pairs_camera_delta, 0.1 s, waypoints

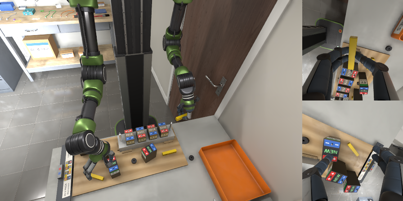R -231 306 710, -17 81 56, -67 32 -67, 96, tips 0 -57 145, 12 56 147, -12 56 147. L 189 92 926, -7 65 76, 43 71 -56, 9, tips 0 12 144, 12 -14 146, -12 -14 147. Base. Camera 901, 4 -68 -73

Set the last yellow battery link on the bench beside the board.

R: position x=+10 y=-10 z=+9 rotation rx=+0.1 ry=+22.0 rz=+21.9 grip=+1 thumb thumb_x=+0 thumb_y=+0 thumb_z=+0 index index_x=+0 index_y=+0 index_z=+0 middle middle_x=+0 middle_y=+0 middle_z=+0 | L: position x=+26 y=+42 z=+55 rotation rx=+0.0 ry=-0.4 rz=-1.1 grip=-9 thumb thumb_x=+0 thumb_y=-37 thumb_z=-26 index index_x=+0 index_y=+31 index_z=-18 middle middle_x=+0 middle_y=+34 middle_z=-20 | base forward=+0 left=+0 turn_left=+0.0
